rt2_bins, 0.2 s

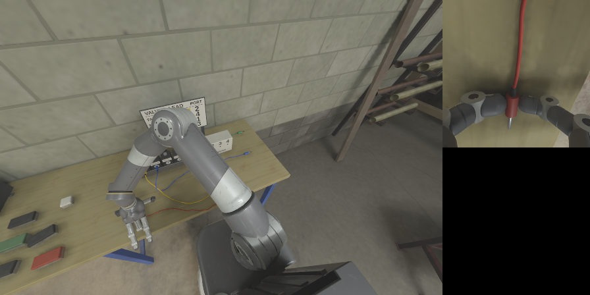R 367 448 3, -8 11 -99, -99 -13 6, 13, tips 0 -24 155, 30 125 157, 0 12 159, -30 125 157. Base. Camera 12 129 833, 62 -23 -75, -34 -94 0

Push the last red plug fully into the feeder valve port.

0 128 128 134 128 128 128 255 128 137 124 128 125 130 128 120 122 128 123 132 128 128 128
